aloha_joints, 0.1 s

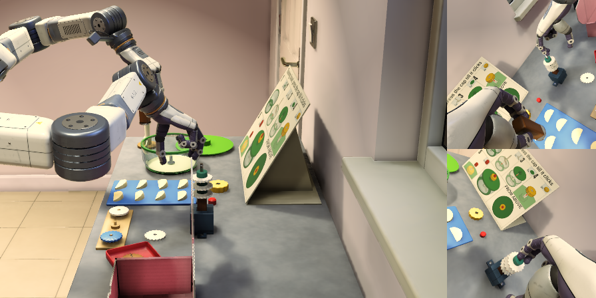R joints 87 15 -83 98 57 -75 57, 547 83 198, 1 0 -100, 88 47 1, 59, tips 15 10 124, 24 84 125, 6 84 125, -10 40 66, -21 39 60. L joints 135 86 -119 125 92 -66 15, 449 325 266, 0 0 -100, -91 42 0, 18, tips 15 -30 124, 23 -63 125, 7 -63 124, -10 -43 56, -22 -42 51. Torso joints 692. Base. Camera 622 -1368 736, 2 94 -34, 100 -2 0
[2.349, 1.510, -2.069, 2.180, 1.605, -1.144, 0.264, 0.19, 0.015, -0.030, 0.124, 0.023, -0.063, 0.125, 0.007, -0.063, 0.124, -0.010, -0.043, 0.056, -0.022, -0.042, 0.051, 1.515, 0.260, -1.447, 1.718, 0.991, -1.316, 1.003, 0.62, 0.015, 0.010, 0.124, 0.024, 0.084, 0.125, 0.006, 0.084, 0.125, -0.010, 0.040, 0.066, -0.021, 0.039, 0.060, 0.692, 0.000, 0.000, 0.000]

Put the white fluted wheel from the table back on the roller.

[2.349, 1.509, -2.069, 2.179, 1.605, -1.144, 0.263, 0.03, 0.016, -0.049, 0.118, 0.022, -0.053, 0.121, 0.006, -0.056, 0.122, -0.010, -0.043, 0.056, -0.022, -0.042, 0.051, 1.463, 0.347, -1.465, 1.908, 0.952, -1.304, 1.015, 0.62, 0.015, 0.010, 0.124, 0.024, 0.084, 0.125, 0.006, 0.084, 0.125, -0.010, 0.040, 0.066, -0.021, 0.039, 0.060, 0.692, 0.000, 0.000, 0.000]
